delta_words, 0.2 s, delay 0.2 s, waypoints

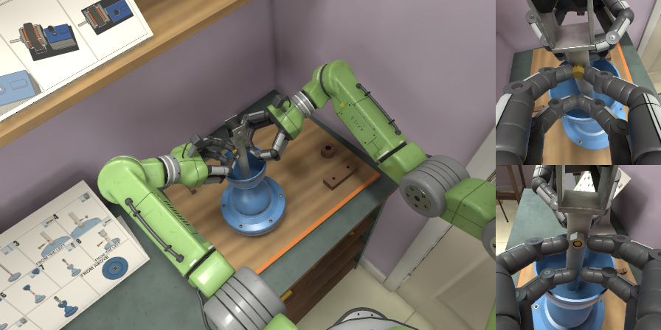R -82 639 485, -82 35 -45, -52 -12 85, 16, tips 18 -16 131, 18 16 130, -18 9 130, -18 -10 130. L -122 630 460, 65 55 52, 51 19 -84, 6, tips 18 11 146, 18 -12 146, -18 -6 145, -18 3 145. Base. Camera 1786, -10 82 57, 99 12 0

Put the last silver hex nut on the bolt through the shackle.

R right 0 tipaway 0 open 11t500494500i500505500m500511500r500490500 L right 0 tipaway 0 close 6t501473484i499541471m500538472r500462470 B500500500
